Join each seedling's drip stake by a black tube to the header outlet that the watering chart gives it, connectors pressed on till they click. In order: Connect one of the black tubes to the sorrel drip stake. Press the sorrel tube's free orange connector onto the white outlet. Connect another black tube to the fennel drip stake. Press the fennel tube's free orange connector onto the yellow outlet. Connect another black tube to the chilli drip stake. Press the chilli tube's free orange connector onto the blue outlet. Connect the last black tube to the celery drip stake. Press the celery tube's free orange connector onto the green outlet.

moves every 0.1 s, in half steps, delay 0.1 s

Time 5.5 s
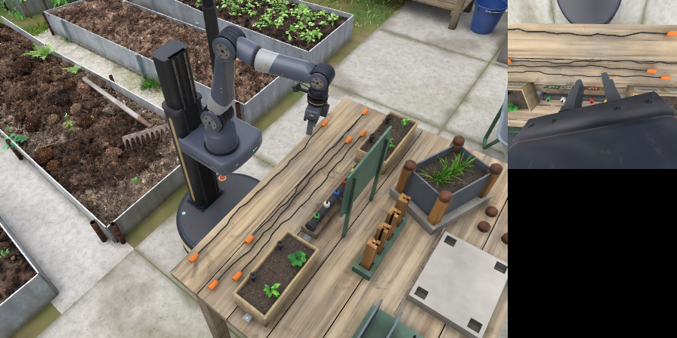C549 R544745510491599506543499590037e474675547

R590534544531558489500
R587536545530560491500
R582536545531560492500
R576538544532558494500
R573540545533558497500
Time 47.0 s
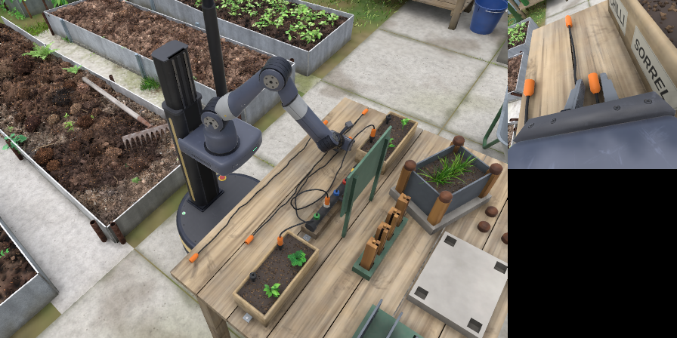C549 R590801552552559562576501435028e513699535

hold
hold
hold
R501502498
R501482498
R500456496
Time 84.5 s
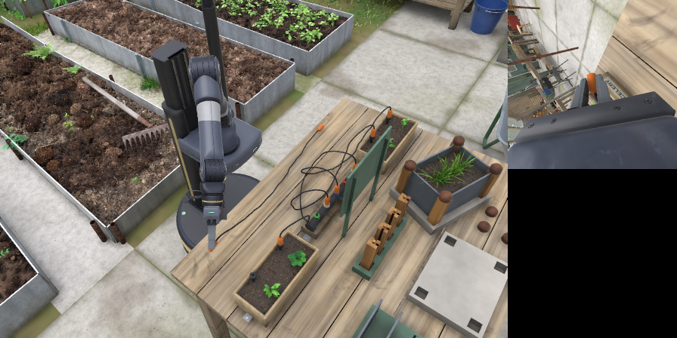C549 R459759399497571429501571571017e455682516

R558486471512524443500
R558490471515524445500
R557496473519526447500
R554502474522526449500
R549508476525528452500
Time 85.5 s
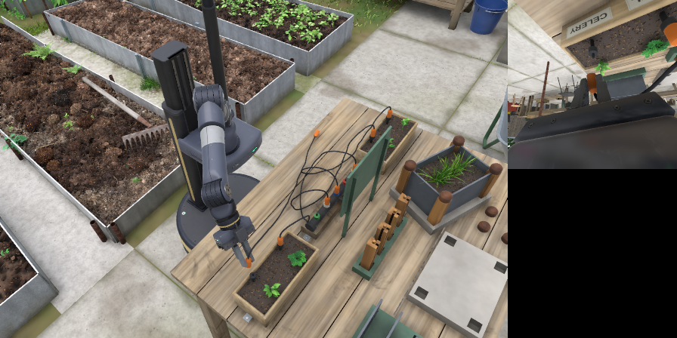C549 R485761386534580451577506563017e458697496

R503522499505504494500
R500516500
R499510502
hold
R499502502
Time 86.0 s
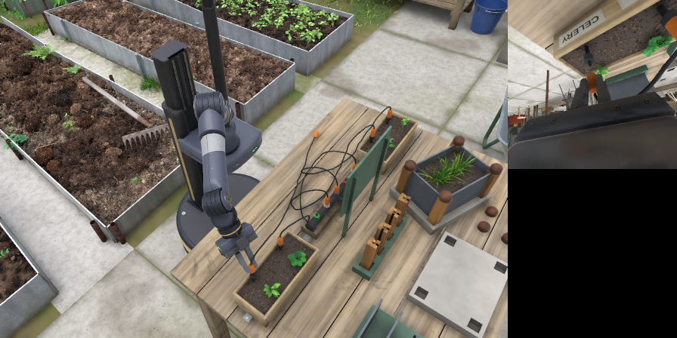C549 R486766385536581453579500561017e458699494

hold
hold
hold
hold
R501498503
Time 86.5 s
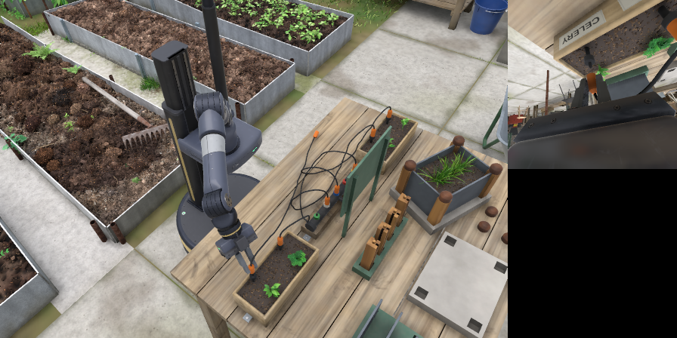C549 R486767385536581453579500561017e458699494

R500498504
hold
hold
hold
hold
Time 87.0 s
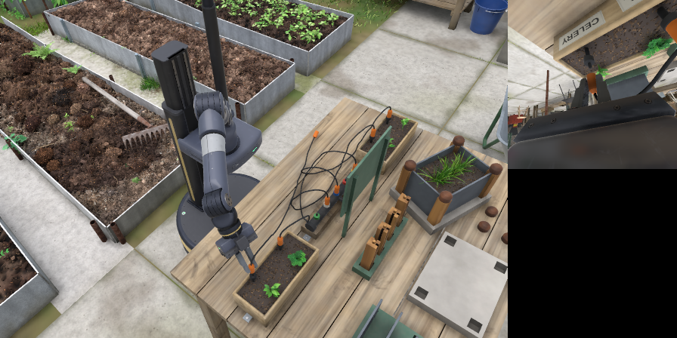C549 R486767385536581453579500561017e458699494

hold
hold
hold
R501504503
R503512504
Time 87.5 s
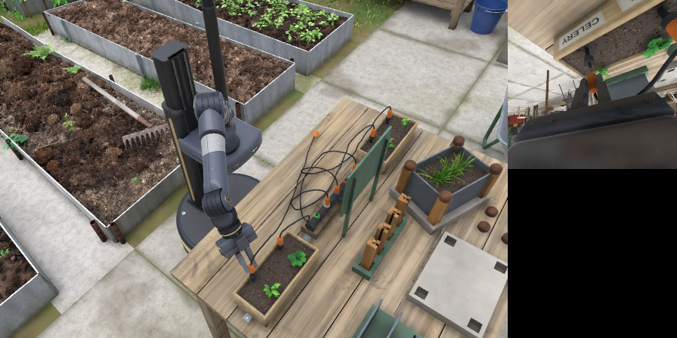C549 R486767385536581453579500561017e458699494

R501514503
R499514502
R498512504
R500512504
R499514502
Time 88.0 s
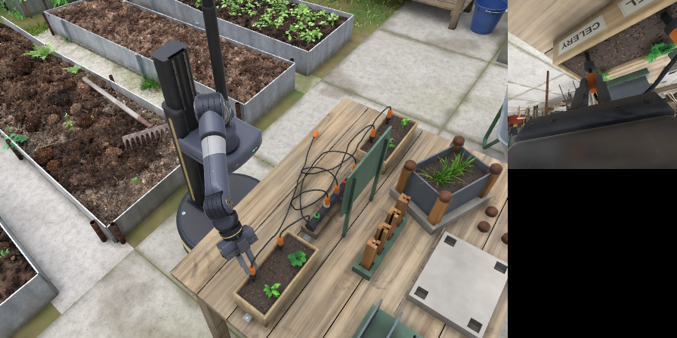C549 R487771386536581453579500561017e458700494

R499518502502500501500
R500528504508500502500
R502538505510500503500
R502546505509500505500
R502554505511500506500
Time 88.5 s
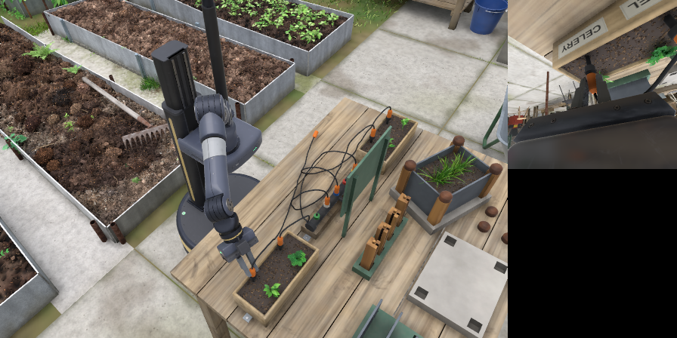C549 R487773385536581453579500561017e458701493

R502556505
R502552505
R500526504506500501500
R500506504500500500500
R500498504
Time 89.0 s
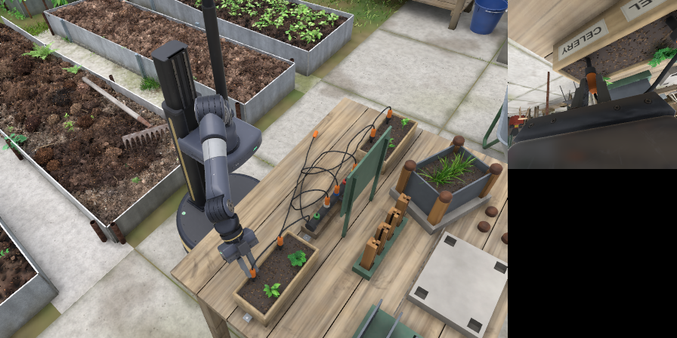C549 R487774385536581453580500560017e458701492

R500492504
R500490504
hold
hold
R498496504
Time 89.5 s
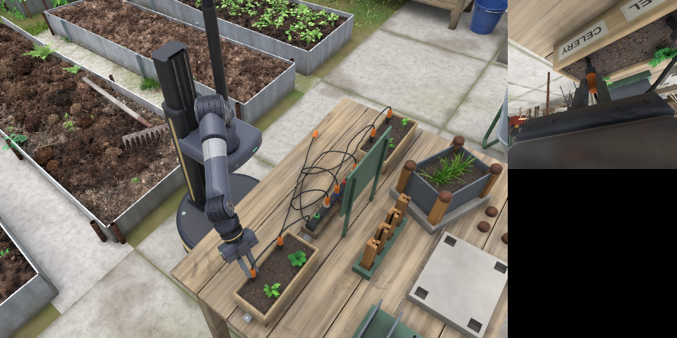C549 R487774385535581454580500560017e458701493

hold
hold
hold
R499498502
hold
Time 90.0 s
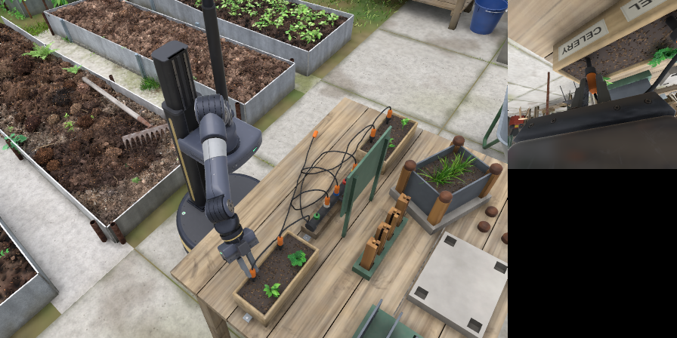C549 R487774385535581453580500560017e458701493

hold
hold
R499498502500500500519
hold
hold
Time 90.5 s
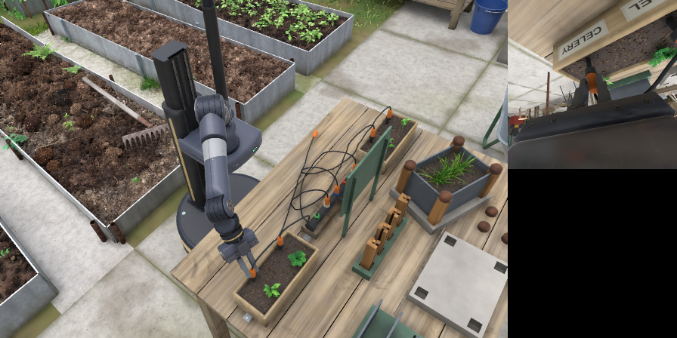C549 R487774385535581454580500560022e458701493

hold
R497494505
R490474520
R480450539499500497500
R477430562505502491500
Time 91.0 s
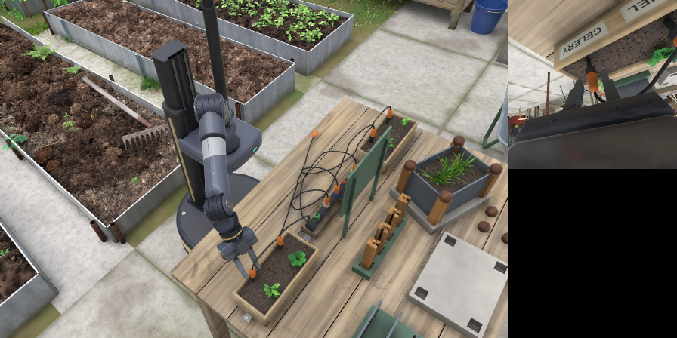C549 R485771388536581453580500560036e457696497

R478422581511504483500
R487418599517506475500
R498422612525508470500
R514430620532508469500
R526440627536508469500
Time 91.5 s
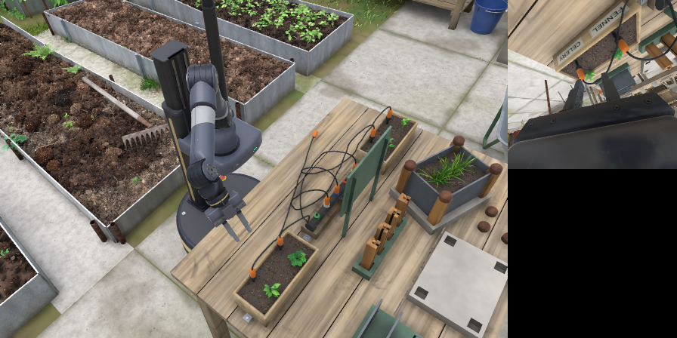C549 R482752409547579461581479555036e452683514

R538452630539508473500
R546460632540506476500
R553472632542506479500
R559482630544506485500
R566490629545504487500
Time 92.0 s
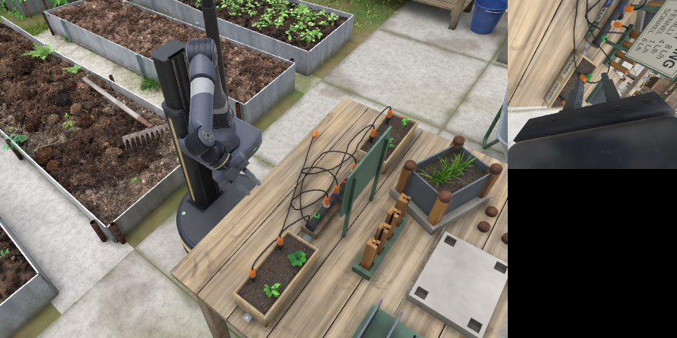C549 R492740444564575483575444535036e452674536

R567498627546504490500
R570506625546502495500
R571512623547502497500
R572520621546502502500
R573526619546502506500
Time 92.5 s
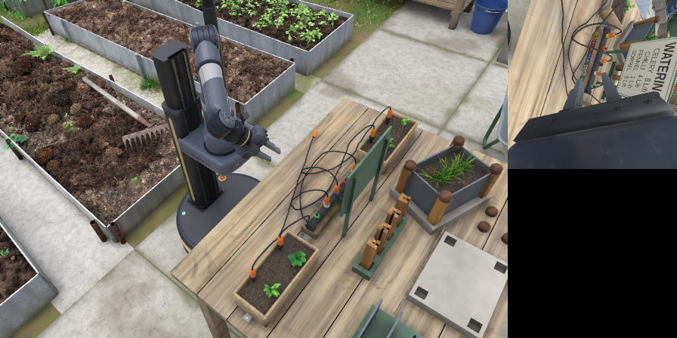C549 R512740481569571514572430501036e453671552

R570534616546502511500
R569540615547502513500
R570548613545502517500
R569556610545500521500
R564564606545500526500
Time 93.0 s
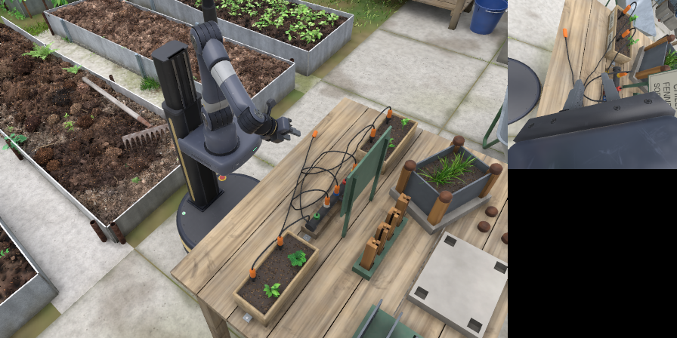C549 R531751512561568541579445473036e457672551

R560570601543500529500
R553580598542500536500
R546588589539498538500
R539596581532498535500
R529594569521500529500
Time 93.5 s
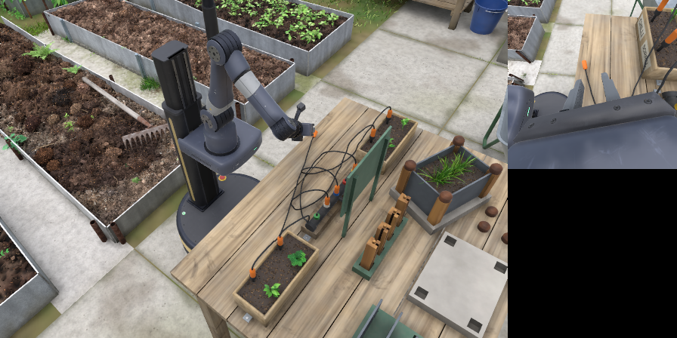C549 R544769536542564565590481460036e473676540

R520582553513500518500
R514566539506500510500
R509546525
R505526516
R501512507
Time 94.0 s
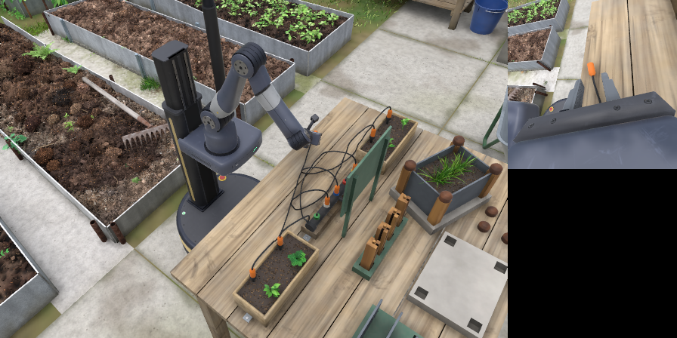C549 R550789550532562572591500460036e491684534

hold
hold
hold
hold
hold
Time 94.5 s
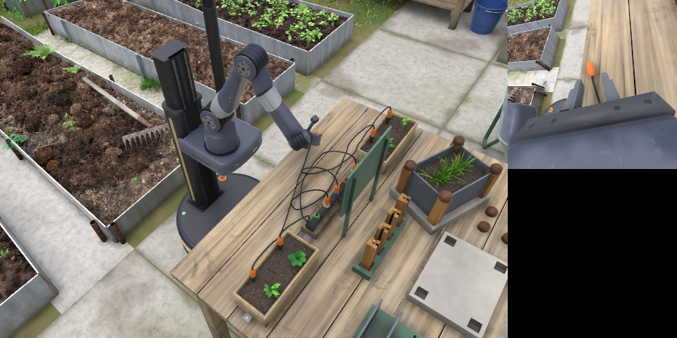C549 R550791551532562572591500459036e492685534

R499498497
hold
R498500499
hold
hold
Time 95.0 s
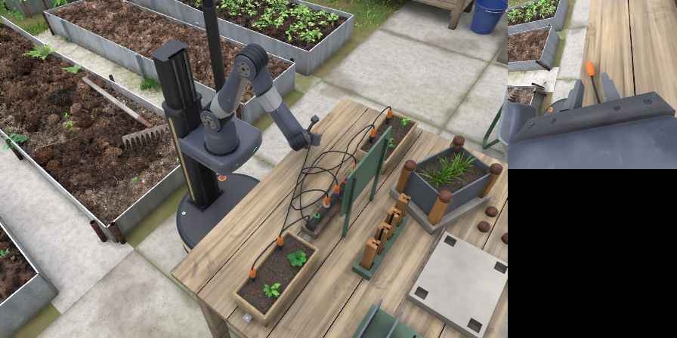C549 R550791550532562572591500459036e492685534

R505508521
R514518543
R515526553
R514530550
R510528537501498498500
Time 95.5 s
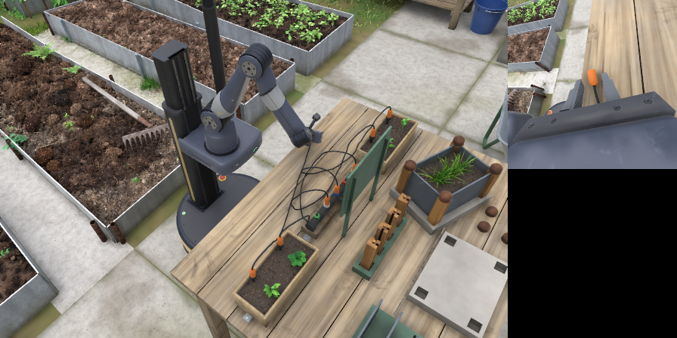C549 R553795559532562572591500460036e496686536

R506526523
R502522510500500500500
R498516504
R498506499
hold
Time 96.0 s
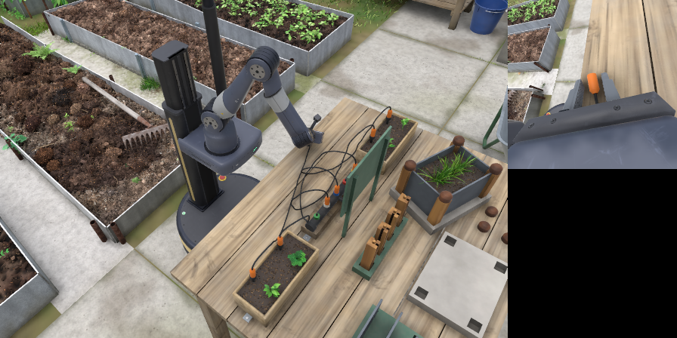C549 R555801564531561572592500460036e502690537

hold
R498502499498500499464
hold
hold
hold
hold
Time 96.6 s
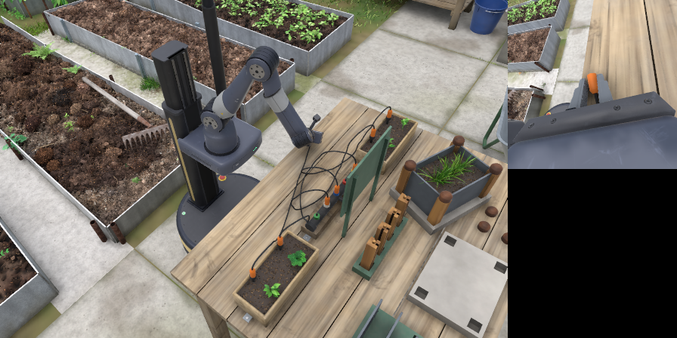C549 R554801564531561573592500460018e502690537

hold
R501490498
R501468498
R497438492
R491414482499500497500
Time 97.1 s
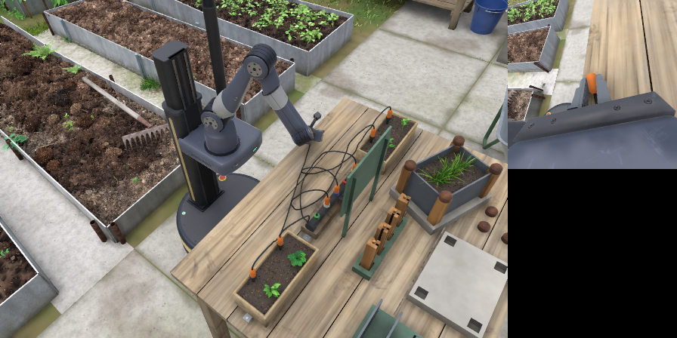C549 R555797563532562572592500460017e499688538

R486400466491502486500
R482398448478504468500
R474402432466506457500
R466414422461506457500
R461428414458504464500
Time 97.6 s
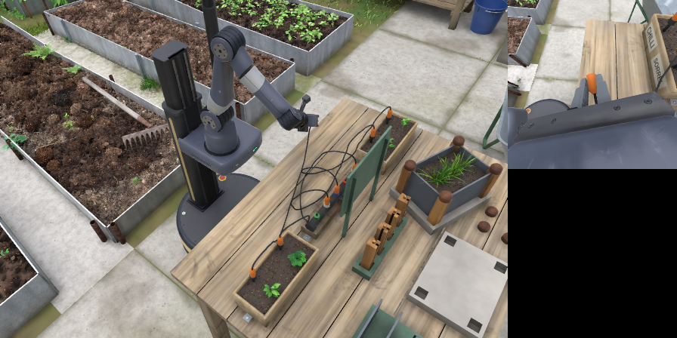C549 R550770550550564558586470460017e473675547

R457438405455504470500
R453446399455504474500
R452454394452504479500
R452462389451502486500
R454468386449502489500
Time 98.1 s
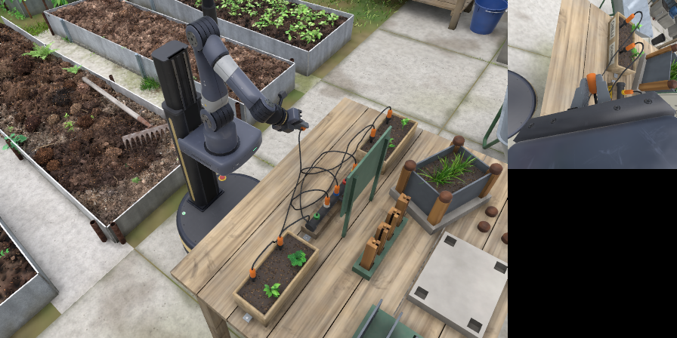C549 R538755523568568528573435478017e451671560

R458476381449502494500
R463484377448502500500
R471490370447502506500
R481496368447500511500
R492504367447500515500
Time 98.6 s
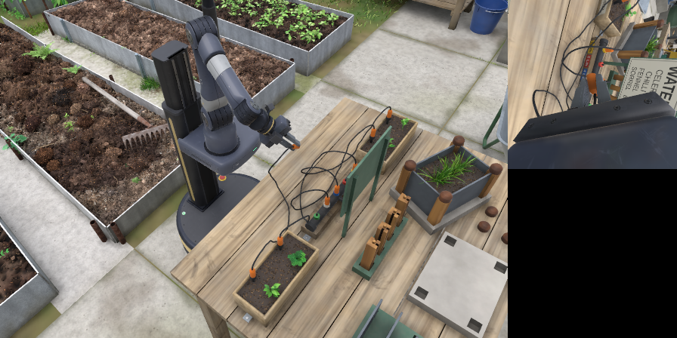C549 R528750491569572494572432511017e450671562

R507512370449500521500
R523520374450498526500
R537528382454498532500
R549538393456498538500
R558548406460496542500
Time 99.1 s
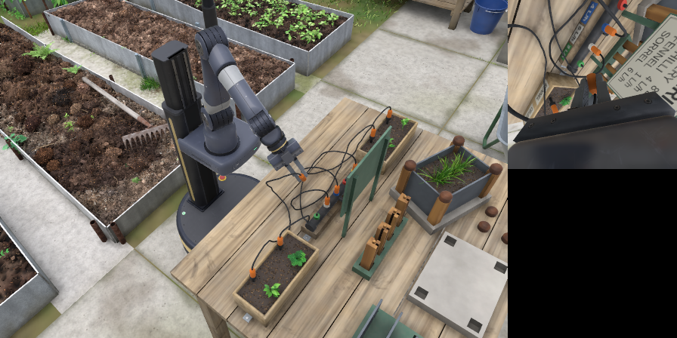C549 R534756455549577459586467540017e463674542

R555558425467494541500
R538564452477496535500
R522562475487498525500
R511550492494498512500
R503536499
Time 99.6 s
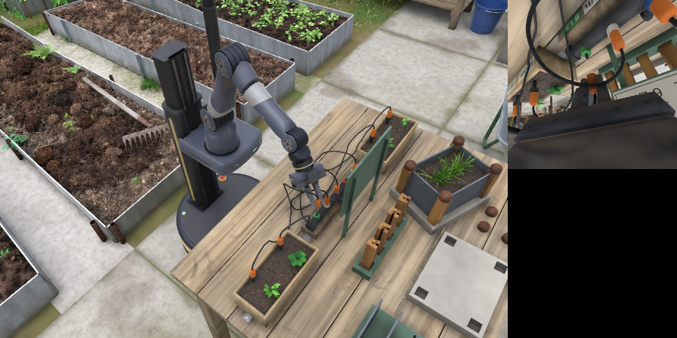C549 R542771443529579445589500546017e478681529

R499520502
R499512502
R500506500
R500504500
hold
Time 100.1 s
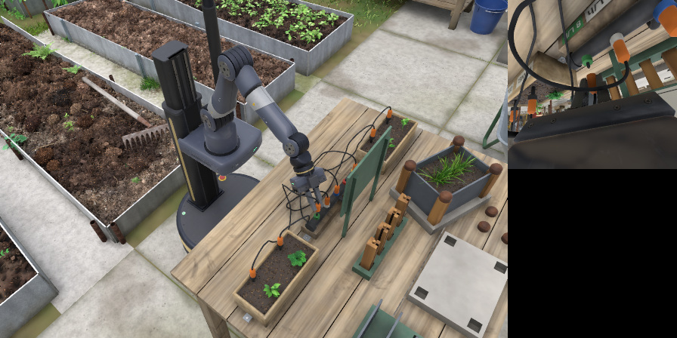C549 R543774443529579445589500546017e479681528

hold
hold
R497498501507500504500
R497498501514500507500
R497500501518500509500
R497500501516500508500
